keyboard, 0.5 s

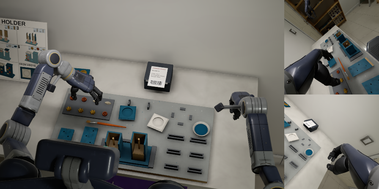R 314 1318 859, 0 100 0, 0 0 100, 13, tips 15 33 125, 24 60 125, 6 61 125, -10 40 66, -21 39 59. L -246 1394 983, 0 100 0, -98 0 18, 76, tips 15 -1 125, 24 -92 125, 6 -92 126, -10 -40 66, -21 -39 60. Base. Camera 1621, -1 81 58, 100 2 0

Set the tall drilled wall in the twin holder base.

R> f1 w2 L> f1 w2 x1 B -43 2 0.0
